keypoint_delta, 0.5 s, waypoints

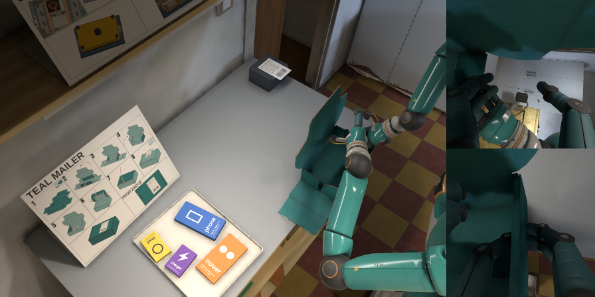R 447 1133 875, -57 79 21, 55 18 82, 6, tips 0 -7 144, 12 15 146, -12 17 146. L 421 998 867, 19 24 95, 6 -97 24, 68, tips 0 36 145, 12 -52 146, -12 -46 146. Base. Camera 2008, -1 80 60, 100 1 0

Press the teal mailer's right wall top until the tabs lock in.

R500500501495499490504502504t500495500i500506500m500506500 L491499369477479499481474516t500504500i500512500m500507500 B500500500
